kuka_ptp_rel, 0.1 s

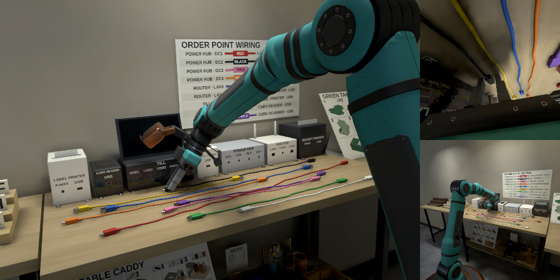R joints -7 18 96 39 62 -94, 818 223 18, 6 57 -82, -99 11 0, 24. Camera -97 413 330, 93 -32 -19, -34 -94 -5

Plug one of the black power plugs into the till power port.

; hold
